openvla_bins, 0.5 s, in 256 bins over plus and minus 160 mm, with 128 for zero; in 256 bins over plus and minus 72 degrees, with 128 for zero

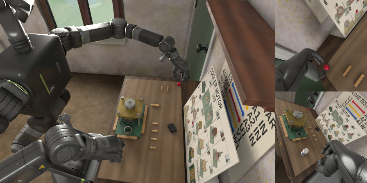R -92 221 607, 3 71 70, 89 -34 31, 9, tips 17 30 106, 18 65 108, 6 43 74, -10 40 66, -21 39 59. L 249 -74 1043, 3 71 71, -88 -31 36, 26, tips 15 -26 124, 24 -67 125, 6 -68 125, -10 -40 66, -21 -39 60. Base. Camera 744, -3 -71 -70

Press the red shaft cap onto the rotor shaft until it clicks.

128 128 128 128 128 128 24 128 128 128 128 128 128 128 128 128 128 128 128 128 128 128 129 142 140 128 128 128 70 128 128 128 128 128 128 128 128 128 128 128 128 128 128 128 128 128 128
